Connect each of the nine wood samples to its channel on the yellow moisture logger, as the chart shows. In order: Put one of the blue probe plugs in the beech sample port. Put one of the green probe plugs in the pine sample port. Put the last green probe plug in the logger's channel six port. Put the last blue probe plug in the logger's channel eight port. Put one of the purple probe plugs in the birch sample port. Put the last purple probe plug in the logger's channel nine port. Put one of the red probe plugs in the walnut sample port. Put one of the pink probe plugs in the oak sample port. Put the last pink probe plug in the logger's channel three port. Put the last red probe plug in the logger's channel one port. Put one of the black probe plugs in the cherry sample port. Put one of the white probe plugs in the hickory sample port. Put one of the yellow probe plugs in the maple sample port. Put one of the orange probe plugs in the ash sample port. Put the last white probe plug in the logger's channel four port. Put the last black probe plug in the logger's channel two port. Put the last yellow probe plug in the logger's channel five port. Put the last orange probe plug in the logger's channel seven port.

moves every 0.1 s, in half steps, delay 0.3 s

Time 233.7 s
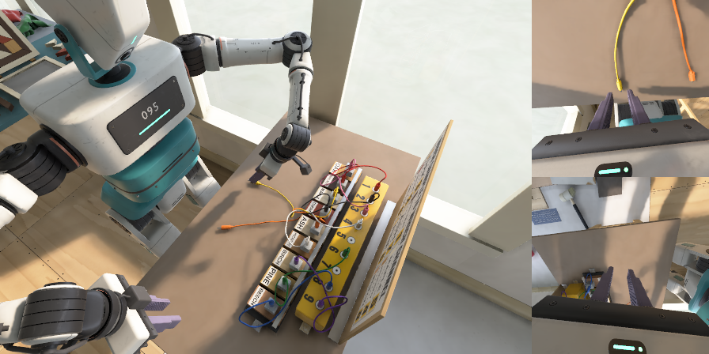C554 R443659278519596518432500574033e355604261 L483688388455587521457500410034e517612447

L500526500
L500514500
hold
L500502500500500500466
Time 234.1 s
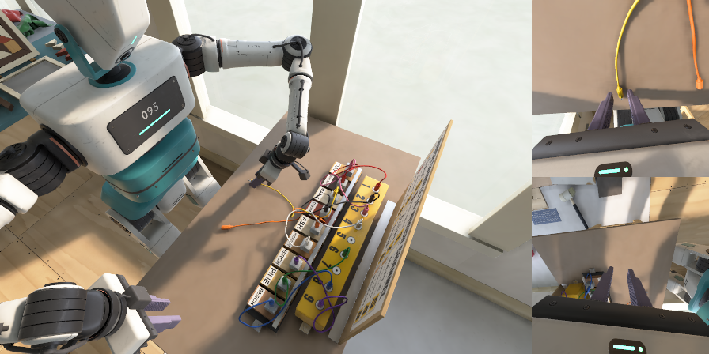C554 R443659278519596518433500574033e355604261 L482696389454587521459500409034e517615446

hold
hold
hold
hold
hold
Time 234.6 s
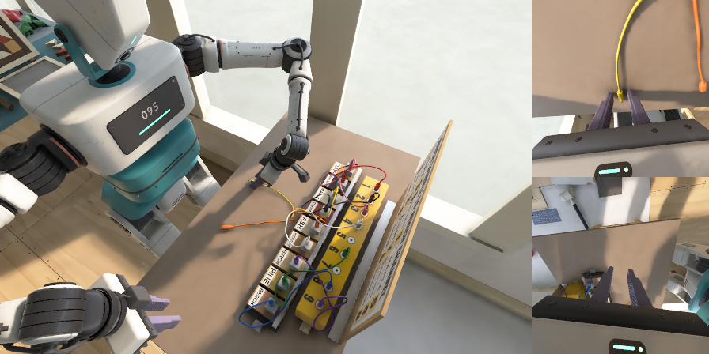C554 R443659278519596518432500574033e355604261 L482697389454586521459500409034e517616446

hold
hold
L500482500
L504458498499500498500
L517436484494502489500
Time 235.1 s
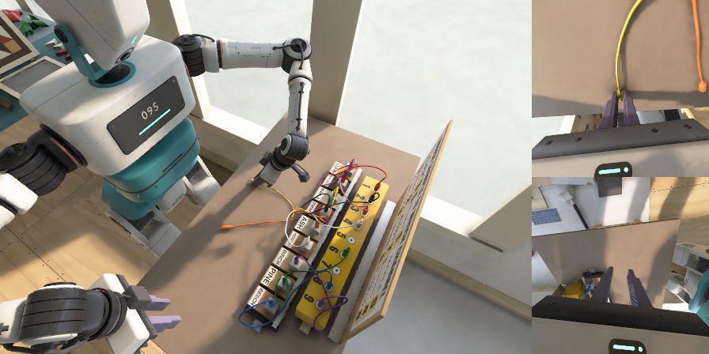C554 R443659278519596518432500574033e355604261 L482697389454586521459500409012e517616446

L534428471490504481500e504452498
L556432452486508469500e502446487
L569438439481510460500e500446479
L575440431478510458500e499450480
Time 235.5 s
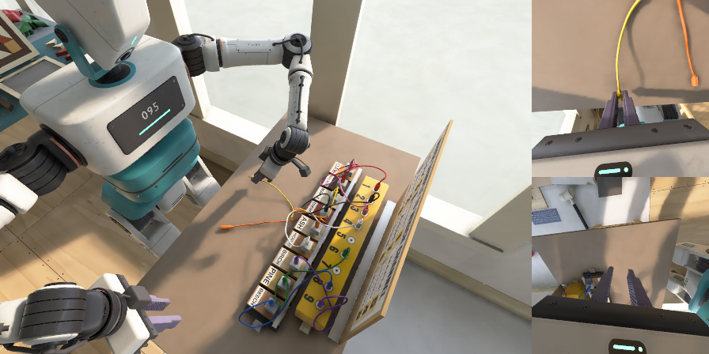C554 R443659278519596518432500574033e355604261 L483689387457588519458500409012e517612447

L575440431475510457500e496454484
L578440429475510457500e496460488
L580442428474510455500e495466491
L582446425471510454500e495472491
